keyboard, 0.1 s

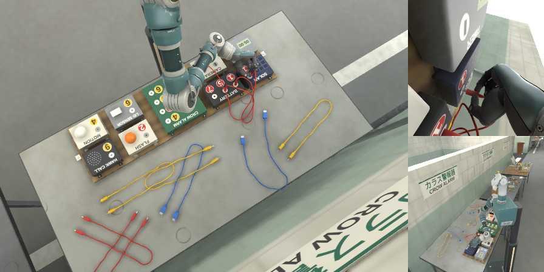R 216 1123 548, 46 46 -76, 86 0 51, 0, tips 18 35 107, 19 55 108, 7 44 63, -10 42 56, -22 42 51. Base. Camera 1187, 0 97 24, 100 0 0

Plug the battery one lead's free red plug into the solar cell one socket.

> a1 f1 thumb 0 -1 1
